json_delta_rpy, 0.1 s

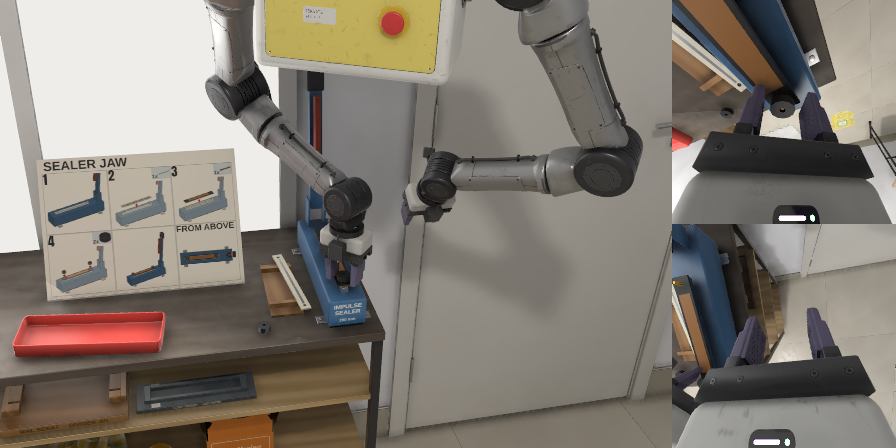R 298 -79 172, 51 28 -81, 49 -87 0, 53. L 121 41 103, 0 0 -100, -23 -97 0, 44. Base. Camera -1198 -265 979, 85 21 -49, 26 -97 3

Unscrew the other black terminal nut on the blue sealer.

{"left": {"grip": 0.18}}
